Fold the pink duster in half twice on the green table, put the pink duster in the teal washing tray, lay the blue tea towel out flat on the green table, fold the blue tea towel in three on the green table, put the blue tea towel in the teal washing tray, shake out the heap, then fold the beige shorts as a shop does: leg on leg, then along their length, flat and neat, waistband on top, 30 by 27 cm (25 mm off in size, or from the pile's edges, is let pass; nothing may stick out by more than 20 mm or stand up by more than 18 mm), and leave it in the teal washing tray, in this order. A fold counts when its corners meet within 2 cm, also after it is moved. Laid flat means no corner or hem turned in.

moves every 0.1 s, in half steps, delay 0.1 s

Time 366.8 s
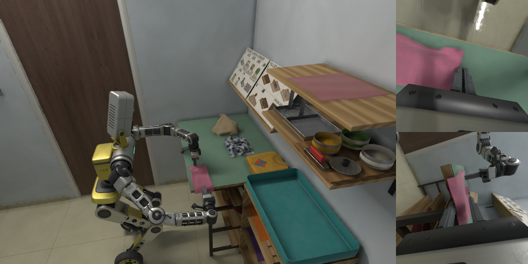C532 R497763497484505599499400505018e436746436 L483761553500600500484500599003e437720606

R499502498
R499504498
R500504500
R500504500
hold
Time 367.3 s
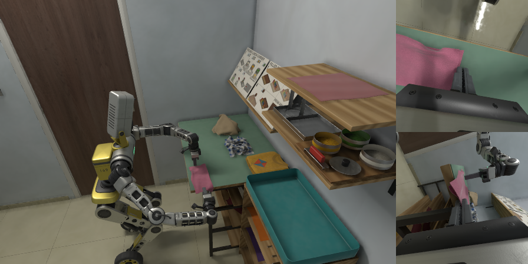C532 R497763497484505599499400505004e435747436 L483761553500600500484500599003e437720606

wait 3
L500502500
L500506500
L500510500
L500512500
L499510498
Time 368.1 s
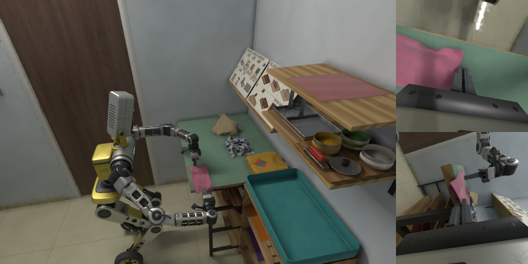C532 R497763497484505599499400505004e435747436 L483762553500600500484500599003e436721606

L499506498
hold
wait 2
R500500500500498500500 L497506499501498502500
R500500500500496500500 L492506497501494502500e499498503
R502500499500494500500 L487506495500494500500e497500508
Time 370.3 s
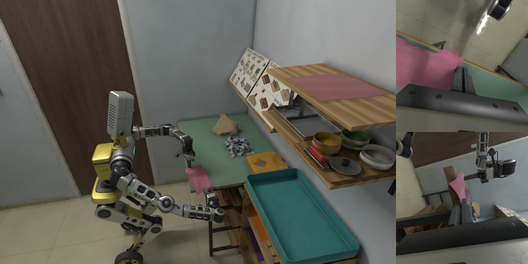C532 R497763497465505594499400505004e447741451 L473763549501600500465500594003e435723609

hold
hold
L497504499505500502500e504488494
L497504499508500503500e505484491
L495504498508500503500
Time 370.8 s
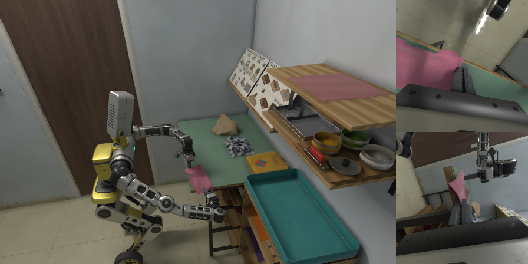C532 R497763497465505594499400505004e447741451 L473763549500600503465498594003e436722609

L493504499508500503500e504482494
L489506500
L487506499
L487506499
L487506501
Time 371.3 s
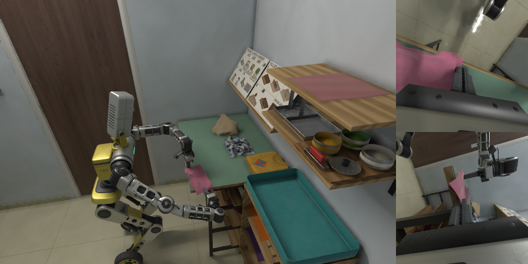C532 R497763497465505594499400505004e447742450 L471763549500600506465494593003e436718608

L489506500
L492506501
hold
hold
L496500502
L496494502498502501500e499486507
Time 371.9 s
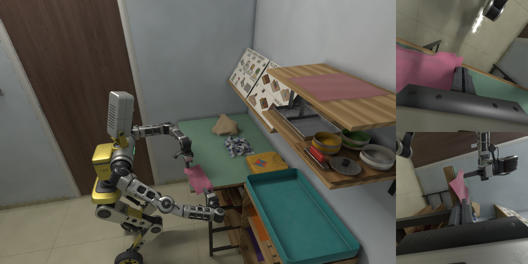C532 R497763497465505594499400505004e447742450 L470763549499600506465494593003e436718608

L498484501496502500500e500474509
L502476499495500498500e497476512
L508478492493500499500
L513484485494500501500
L511492486496500500500
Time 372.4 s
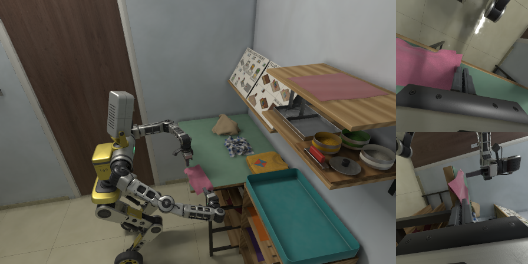C532 R497763497465505594498400505004e447741451 L471758548500600502465498594003e436714610

L509496490
L505498496
hold
hold
L500500496
L500500489
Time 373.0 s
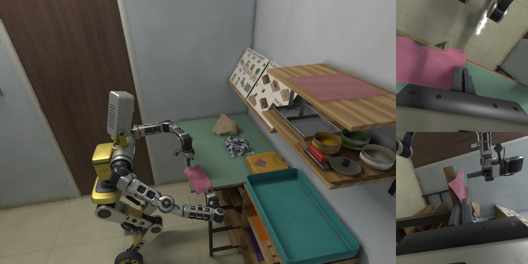C532 R497763497465505594499400505004e447741451 L472758546500600500465500594003e437714608

L501504482
L499506478
L499510478
L501514482
L501518487
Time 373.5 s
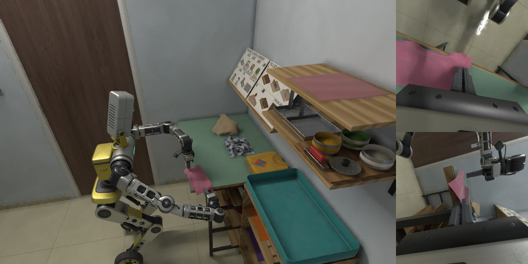C532 R497763497465505594499400505004e447741451 L472759542500600500465500594003e438714604

L499520494
L499518498
L500512500
L500506500
hold
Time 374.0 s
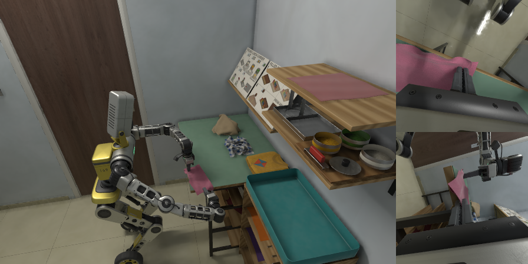C532 R497763497465505594499400505004e447741451 L472763540500600500465500594003e438716603

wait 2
L499504503
L499504507
L500504509
L500504511
L498504512
L498504512
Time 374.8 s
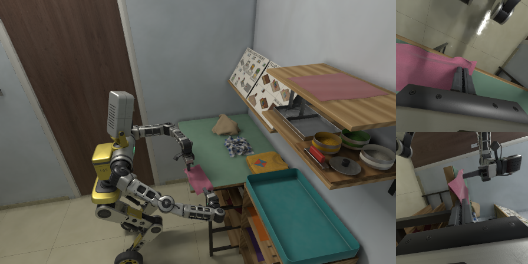C532 R497763497465505594499400505004e447741451 L472763541501600500465500594002e438717604

L498504510
L499504507
L499504507
hold
hold
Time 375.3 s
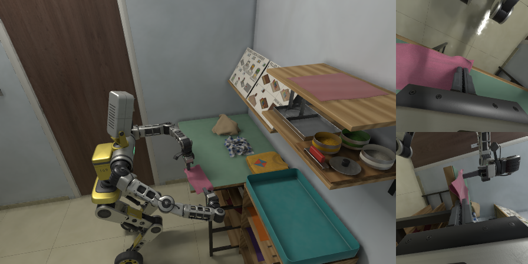C532 R497763497465505594499400505004e447741451 L472763543501600500465500594002e437717606

hold
L500500504
L500494504
L501484502
L501476502
L498476505
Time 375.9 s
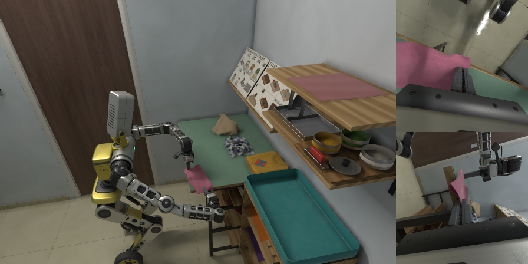C532 R497763497465505594499400505004e447741451 L472761543500600500465500594003e437716606

L498478512
L499480513
L500482515
L499486513
L500492509
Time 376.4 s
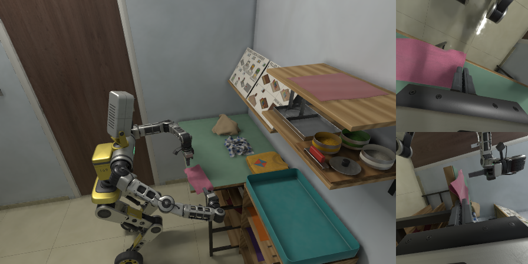C532 R497763497465505594499400505004e447741451 L472755547500600500465500594003e437713608

L500496504
hold
hold
hold
R500500500492500497500 L499498503497500499500
R500498500487500495500 L498494505496502500500
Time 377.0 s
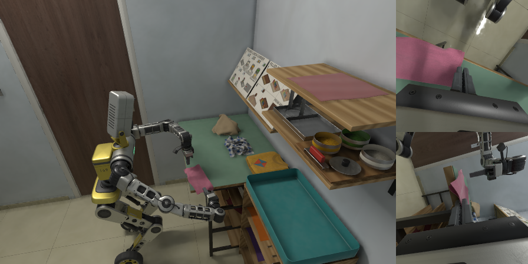C532 R497763497465505594499400505004e447741451 L472754548500600500465500594003e436713609

R500498500482500493500 L498492510493502499500
R500498500476500491500 L499490513491502500500e491494526
R498494501471500489500 L498488516491504500500
R497492503469500489500 L497486519490504498500
R499490503471500489500 L496488521490504498500
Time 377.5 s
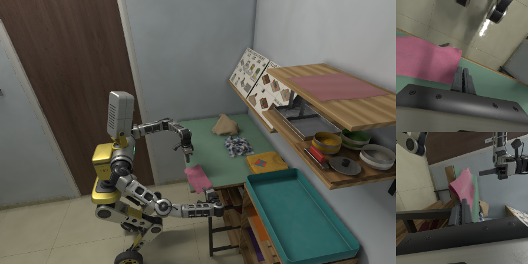C532 R497762497467526591491403524004e444739442 L471752551501600494468506594003e434712614

R499488503471500489500 L495490524490504498500
R497488503469500489500 L495488524488504498500
R497486508469500489500 L496488526486504497500
R498482510471500489500 L496488530483502496500
R496478511471500489500 L495488533484502498500
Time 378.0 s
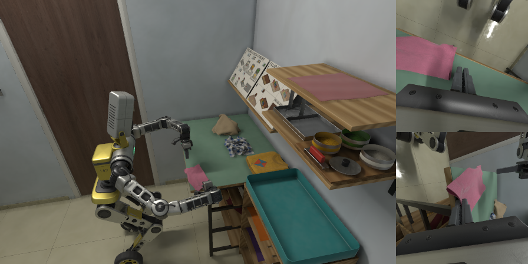C532 R496759498471554579482416551004e443733436 L470748557503598483471518594003e429714624

R495480513469500489500 L495490533486504497500
R496480515468500488500e508462499 L495492533485504496500
R494478516471500489500 L495496533483504496500
R492478517471500489500 L496498532485504496500
R491480519469500489500 L498500529485504496500
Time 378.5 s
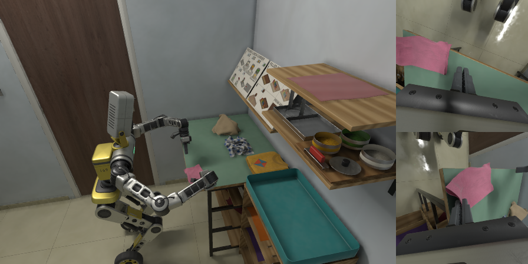C532 R495753502478577560473436572004e445724435 L469746566506594468475533591003e421717635

R492478523469500489500 L496500530485502496500
R491480524471500489500 L496500530483502496500
R491480524471500489500 L498498529483504496500
R491482526469500489500 L498498529485504496500
R490484526469500489500 L496500532485504496500
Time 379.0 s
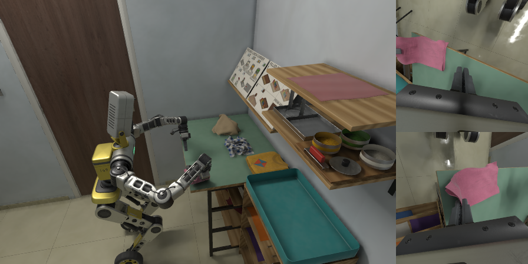C532 R493748508488593536468462587004e449717441 L468746574508588453480547586003e411721644

R488484527469500489500 L495502533485504496500
R489484529469500489500 L497502534485504496500
R488486532469498489500 L497504534483504496500
R488488532471498489500e513456549 L496504532483502496500
R487490530471500489500e511450550 L497504528485502496500e468506516
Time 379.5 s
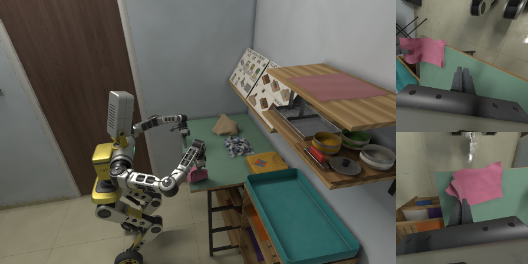C532 R490744516497600507465493594004e455709453 L467746583510580440485560578003e402725649

R488494527469500489500e507456551 L495504524487502495500
R490502526469500489500e504458555 L496502521488502497500
R490508526471500489500e502460560 L498504520488500498500
R491510526471500489500e498464562 L499504518488500498500
R491512524469500489500e495466568 L496504517490500498500
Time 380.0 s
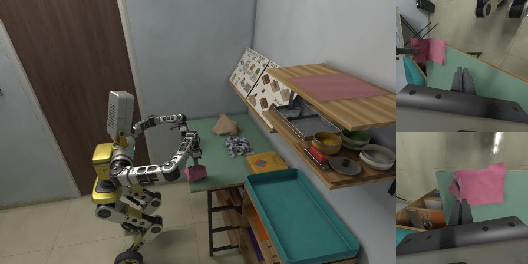C532 R487743523508597478466523591004e456697468 L466747590512571430488570570003e394726653

R489514524469500489500e492472573 L497502514490500498500
R490514526471500489500e489476575 L497502512488500498500
R489520529474500490500e487484575 L497502512491500500500
R489524529476500491500e484492574 L498504512496500500500
R489526529476500491500e481500572 L500502509496500500500
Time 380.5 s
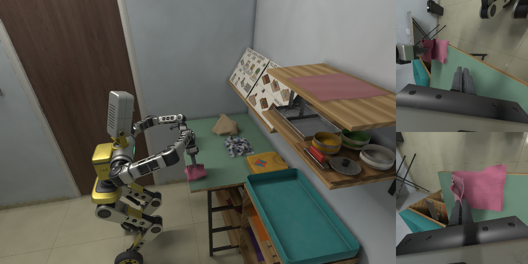C532 R484747531518586452470551581004e454690488 L465748594513564424490577563003e390728654

R489528529479500492500e482510573 L499502507496500500500
R490526526482500495500e484518559
R490522522487500495500e489524544 L499500503
R493516518489500496500e490522533
R495512513492498497500e491514526 L501500502
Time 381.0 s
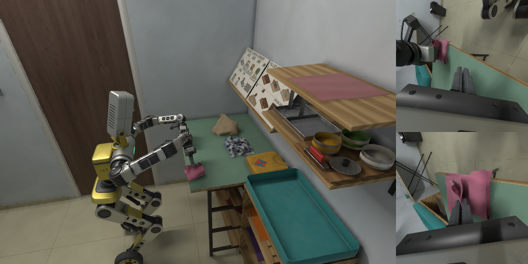C532 R481754538523574437475567570004e450693506 L465748596513562422490579561003e389728654

L501500502
R499502503500500500500
hold
hold
hold
